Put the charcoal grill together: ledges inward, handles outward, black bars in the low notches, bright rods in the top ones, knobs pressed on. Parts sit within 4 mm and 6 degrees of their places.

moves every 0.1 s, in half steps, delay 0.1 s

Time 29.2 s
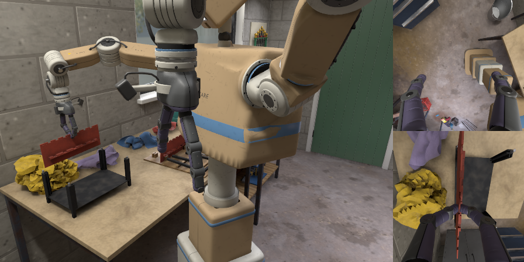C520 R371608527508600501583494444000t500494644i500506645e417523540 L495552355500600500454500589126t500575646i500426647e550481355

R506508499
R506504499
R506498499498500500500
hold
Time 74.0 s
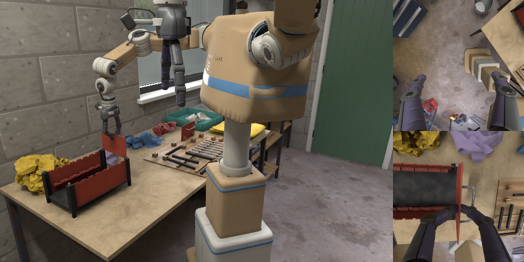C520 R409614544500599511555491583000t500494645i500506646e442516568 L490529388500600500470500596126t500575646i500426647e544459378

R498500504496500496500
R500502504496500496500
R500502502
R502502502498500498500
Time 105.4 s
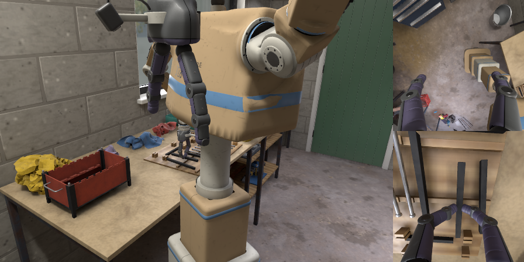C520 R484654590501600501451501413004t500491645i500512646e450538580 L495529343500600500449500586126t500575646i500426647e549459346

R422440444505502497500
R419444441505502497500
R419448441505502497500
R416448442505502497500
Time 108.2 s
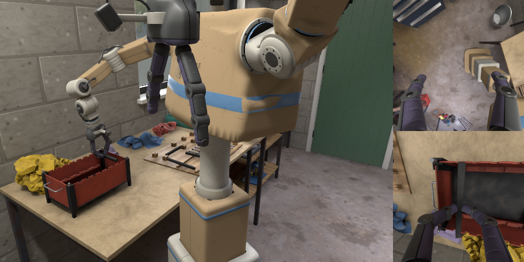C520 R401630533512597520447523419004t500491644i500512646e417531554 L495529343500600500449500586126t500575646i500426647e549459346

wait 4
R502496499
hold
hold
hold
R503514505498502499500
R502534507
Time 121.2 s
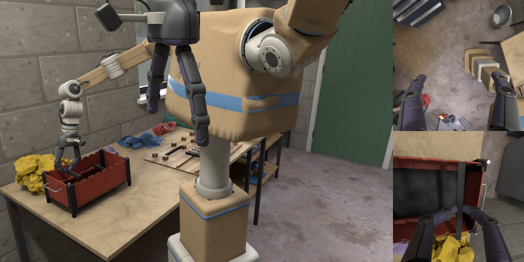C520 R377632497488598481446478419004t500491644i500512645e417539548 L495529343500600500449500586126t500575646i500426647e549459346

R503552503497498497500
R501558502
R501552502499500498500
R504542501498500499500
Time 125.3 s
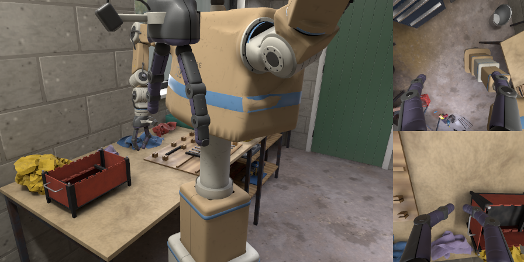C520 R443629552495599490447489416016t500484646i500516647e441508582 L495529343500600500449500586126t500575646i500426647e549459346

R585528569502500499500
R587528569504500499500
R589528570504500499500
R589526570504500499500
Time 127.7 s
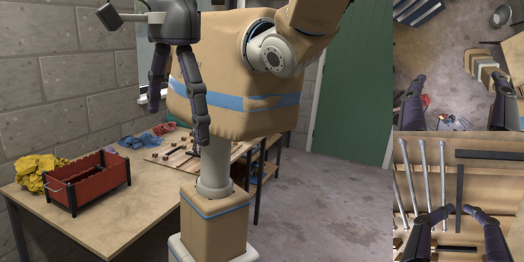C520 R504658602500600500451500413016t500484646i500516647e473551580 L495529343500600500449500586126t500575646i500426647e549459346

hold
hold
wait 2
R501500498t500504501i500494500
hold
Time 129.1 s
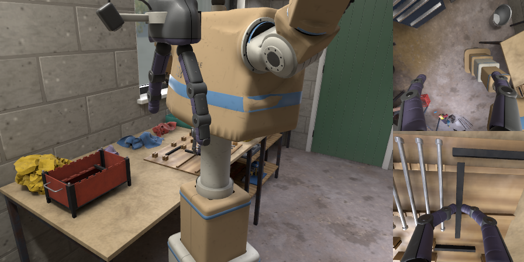C520 R501654600500600500451500413004t500490645i500511646e464546581 L495529343500600500449500586126t500575646i500426647e549459346

R415454438500502500500
R411456432
R411458432498502499500
R411456432
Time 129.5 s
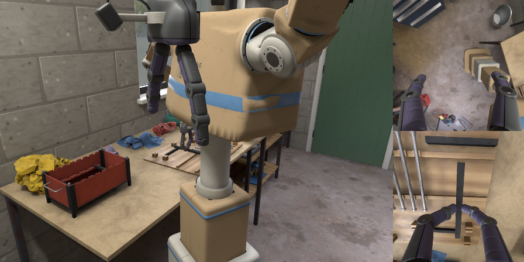C520 R484645588500600501450501414004t500490645i500511646e448530583 L495529343500600500449500586126t500575646i500426647e549459346

R412458435
R412458435498502499500
R414458435
R414458435
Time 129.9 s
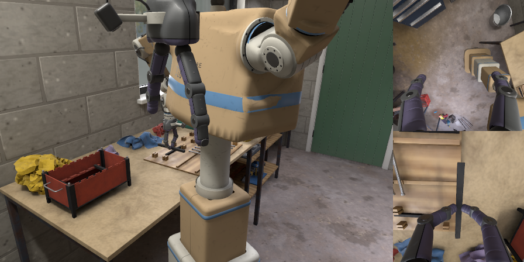C520 R465637574500600501449501414004t500490645i500511646e442514583 L495529343500600500449500586126t500575646i500426647e549459346

R415460438
R413460437498502499500
R413464437
R412468435500502500500
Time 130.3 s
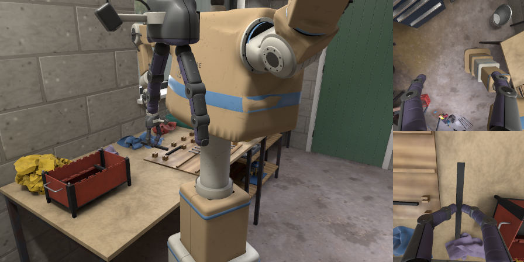C520 R446629561500600500448500415004t500490645i500511646e441506582 L495529343500600500449500586126t500575646i500426647e549459346

R410478434
R408488434502502501500
R408494434
R410496434500502500500
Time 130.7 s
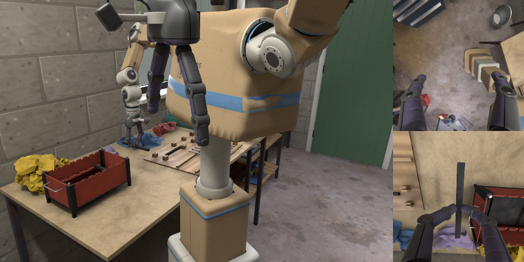C520 R427626547500600500447500415004t500490645i500511646e437514580 L495529343500600500449500586126t500575646i500426647e549459346

R410498434
R409498432
R411498432501502502500e450558439
R418500436t500534476i500449455e449544435
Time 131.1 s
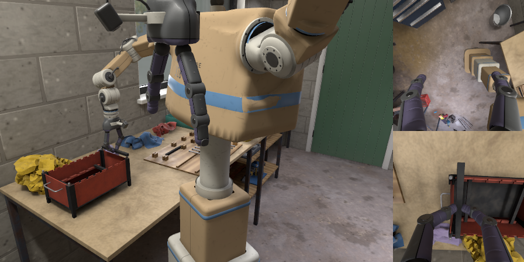C520 R407626533501600500446500416004t500490645i500511646e428527570 L495529343500600500449500586126t500575646i500426647e549459346

R438514452
R467528475
R488522491
hold
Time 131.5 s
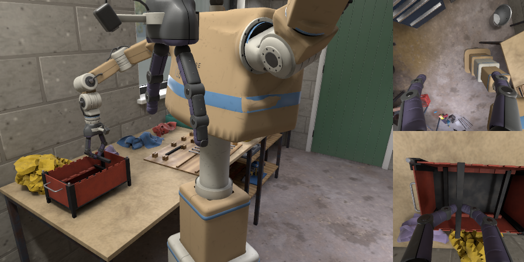C520 R395630525500600500445500416004t500490645i500511646e423533562 L495530343500600500449500586126t500575646i500426647e549459346

hold
hold
hold
hold
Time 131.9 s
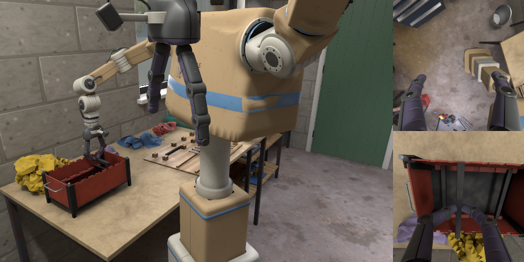C520 R395631525500600500445500416004t500490645i500511646e423533562 L495529343500600500449500586126t500575646i500426647e549459346

hold
hold
R504514501
R502534501499500498500
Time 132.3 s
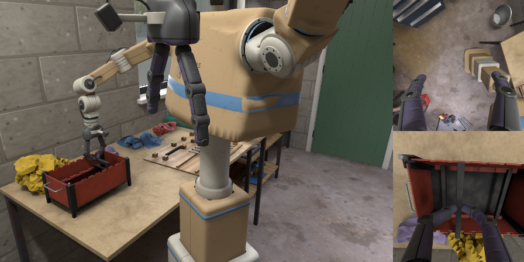C520 R395632525500600500445500416004t500490645i500511646e423534561 L495529343500600500449500586126t500575646i500426647e549459346

R502550501
R502556501
R502552499498500499500
R502540501
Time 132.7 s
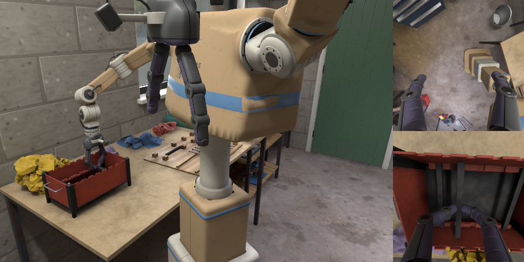C520 R395644525502600499445500416004t500490645i500511646e423540557 L495529343500600500449500586126t500575646i500426647e549459346

R502528501
R504518501
R504506499
hold
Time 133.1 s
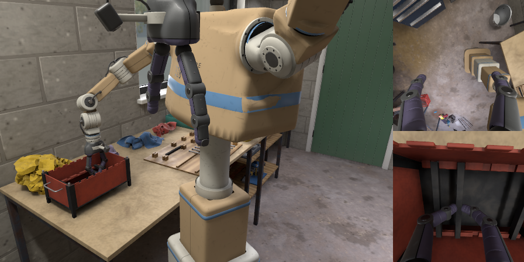C520 R395649525502600499445500416004t500490645i500511646e423543555 L495529343500600500449500586126t500575646i500426647e549459346

hold
R502498501t500527484i500457469
Rt500510496i500483493
Rt500499500i500501500
R502494501t500497500i500503500
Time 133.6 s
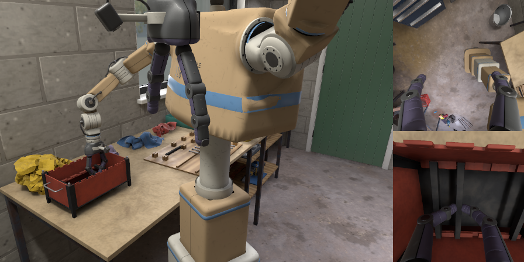C520 R395649525501600499445500416006t500489645i500512647e423543555 L495529343500600500449500586126t500575646i500426647e549459346

R502490501t500497500i500503500
R502482501t500499499
R502472499
R502460499t500499500i500501500
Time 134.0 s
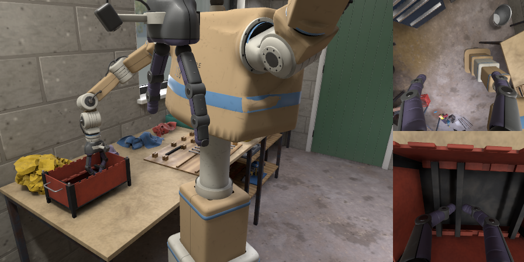C520 R395646525501600499445500416012t500486645i500515647e423542557 L495529343500600500449500586126t500575646i500426647e549459346

R502446501t500498501
R502434501t500498501i500501500
R502426501t500498501i500501500
R502428501
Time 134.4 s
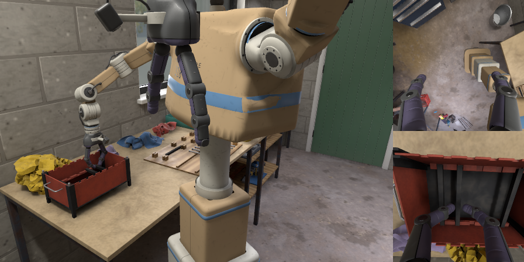C520 R395635525501600499445500416015t500484646i500516647e423535561 L495529343500600500449500586126t500575646i500426647e549459346

R502438501
R502454501
R502474499
hold
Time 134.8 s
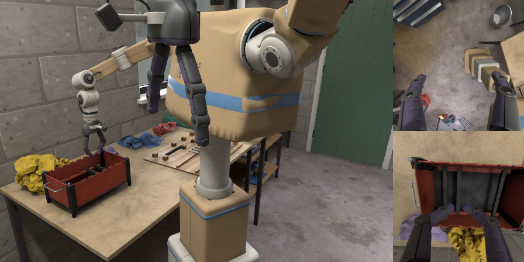C520 R395624525501600499445499416016t500483646i500516647e423531563 L495529343500600500449500586126t500575646i500426647e549459346

R504496501
hold
B499500500
B490501498
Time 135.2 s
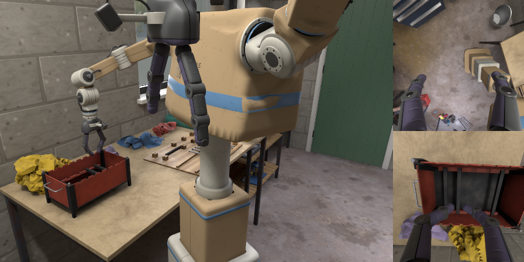C520 R395624525501600499445500416016t500483646i500516647e423531564 L495529343500600500449500586126t500575646i500426647e549459346

B475502496
B461504493
R513494506 B453505492
B452505492
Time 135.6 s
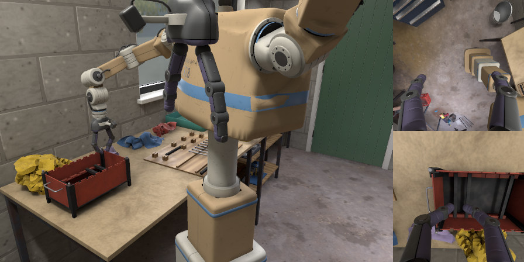C520 R409624533501600499444500417016t500483646i500516647e439530572 L506529350500600500450500587126t500575646i500426647e562459352

B461503494
B475502496
hold
hold
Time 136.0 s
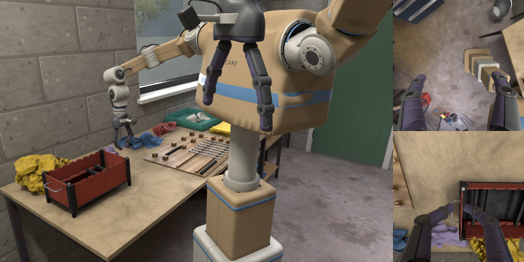C520 R421623540501600499443499418016t500483646i500516647e449531576 L516529355500600500451500587126t500575646i500426647e568459356

hold
hold
hold
hold
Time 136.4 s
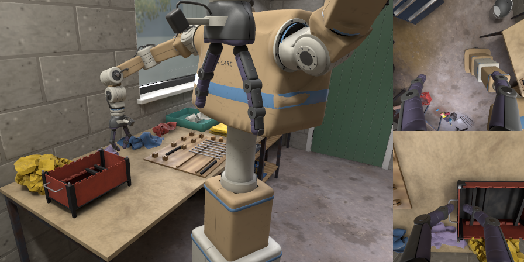C520 R420624539501600499443500418016t500483646i500516647e449531577 L514529354500600500451500587126t500575646i500426647e569459356

hold
hold
hold
hold
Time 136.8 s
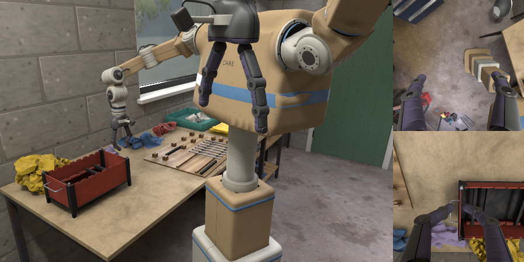C520 R420624539502600499443500418016t500483646i500516647e449531576 L514530354500600500451500587126t500575646i500426647e568459356

R525502516500488500500
R550508532500476500500
R577516547500462500500
R590522554500454502500
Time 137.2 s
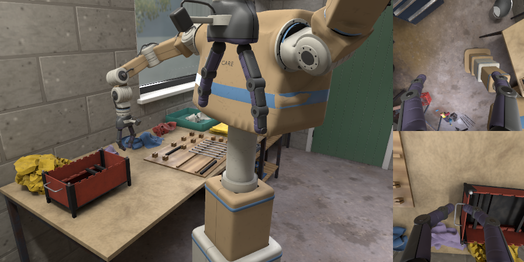C520 R428626545502600499456500410016t500483646i500516647e453528582 L514529354500600500451500587126t500575646i500426647e569459356

R599526559500448500500
R600528555500448500500
R599528550500450500500
R603530549500448500500
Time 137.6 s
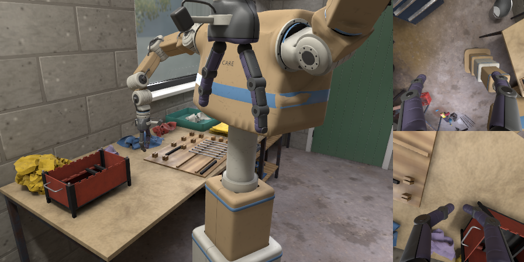C520 R448632556501600500491501400016t500483646i500516647e461521590 L514529354500600500451500587126t500575646i500426647e568459356

R604530545498448501500
R605530542498450501500
R604528537500450502500
R607530534500448500500
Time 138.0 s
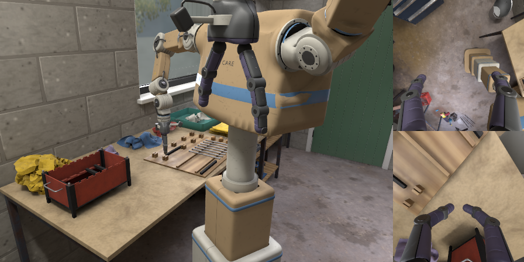C520 R469639565501600500527500404016t500483646i500516647e465519593 L514529354500600500451500587126t500575646i500426647e568459356

R610530530500448500500
R610530528500448502500
R607528524498450501500
R610530520500448502500
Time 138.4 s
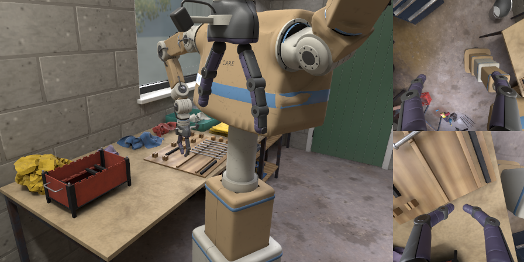C520 R492646571501600500560500420016t500483646i500516647e470527594 L514529354500600500451500587126t500575646i500426647e568459356

R611530516500448502500
R608530513500450502500e545572490
R586532510500460502500
R558534506500472502500
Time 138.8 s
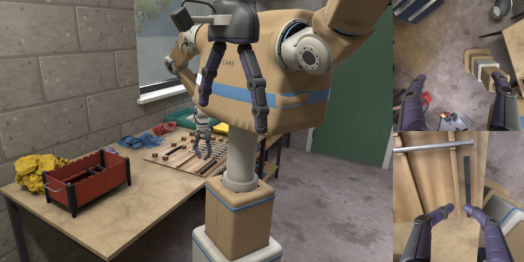C520 R513653574500600500583500445016t500483646i500516647e478541592 L514529354500600500451500587126t500575646i500426647e568459356

R530524503500486500500
R510508500
hold
hold
hold
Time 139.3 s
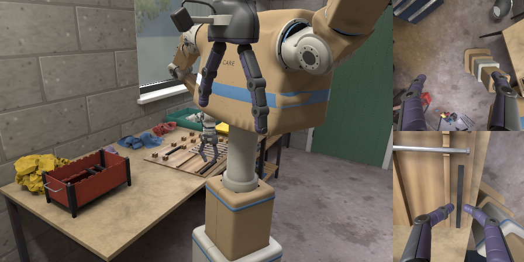C520 R516656575500600500587500450016t500483646i500516647e481545591 L514529354500600500451500587126t500575646i500426647e568459356

hold
hold
R502500500
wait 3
R497514485
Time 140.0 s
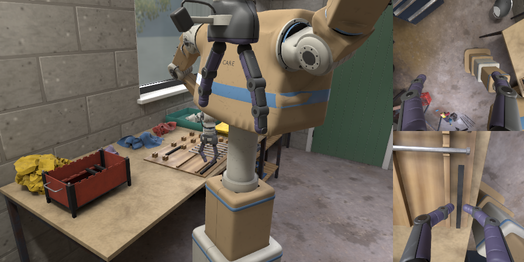C520 R516656575500600500587500450016t500483646i500516647e481545591 L514529354500600500451500587126t500575646i500426647e568459356

R494530472500500502500
R495532476
R500526490
R507516504
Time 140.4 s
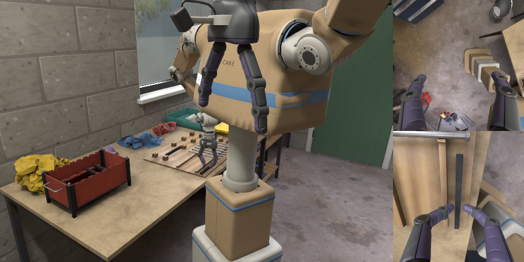C520 R515662571499600500587500450016t500483646i500516647e482550589 L514529354500600500451500587126t500575646i500426647e568459356

R511506513
R514500520
R514500520t500499500
R511500513i500501500
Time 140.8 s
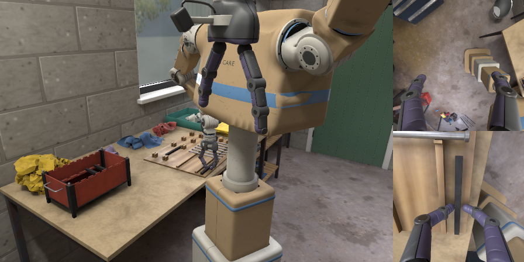C520 R517663573500600500587500450015t500484646i500516646e484551589 L514530354500600500451500587126t500575646i500426647e568459356

Rt500498500
hold
Rt500499501
Rt500503501i500497501
R502500500t500504501
R502502500t500505500i500495500
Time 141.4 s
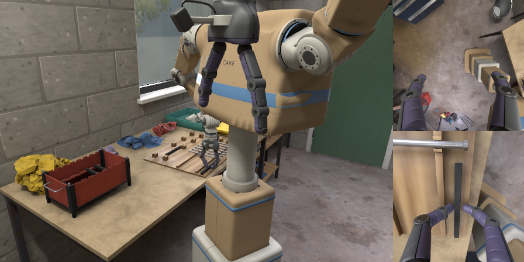C520 R518663574499600500587500450014t500484646i500515647e484551589 L514530354500600500451500587126t500575646i500426647e568459356

Rt500506500i500494500
R502502499t500507500i500494500
R504500499t500508496i500489495
R502496499t500523487i500468480
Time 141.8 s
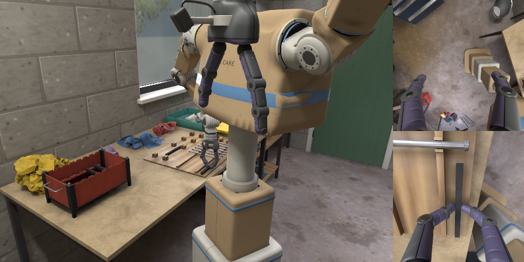C520 R518663574499600500587501450008t500487648i500512648e484550589 L514530354500600500451500587126t500575646i500426647e568459356

R502478499t500535475i500453461
R502454500t500538472i500451455
R504442501t500537473i500450455
R502444500t500536474
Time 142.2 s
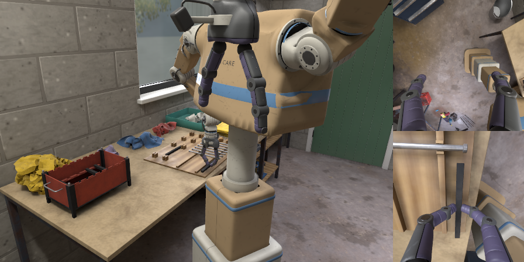C520 R518657574500600500587500450004t500490645i500511646e483546591 L514529354500600500451500587126t500575646i500426647e568459356

R500464500
hold
hold
hold
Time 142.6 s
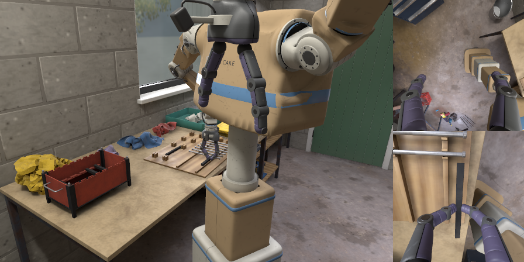C520 R518652574500600500587500450004t500490645i500511646e482543593 L514529354500600500451500587126t500575646i500426647e568459356

hold
hold
R504496499
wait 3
B502497505
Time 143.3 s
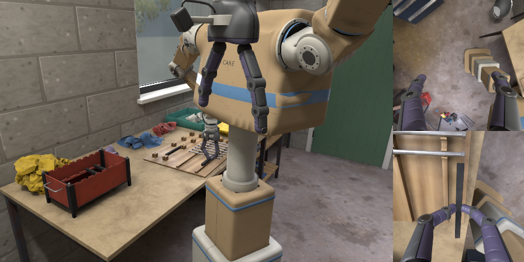C520 R518651574500600500587500450004t500490645i500511646e482543593 L514529354500600500451500587126t500575646i500426647e568459356

B508488519
B516477537
R495500503 B522470547
B521472544
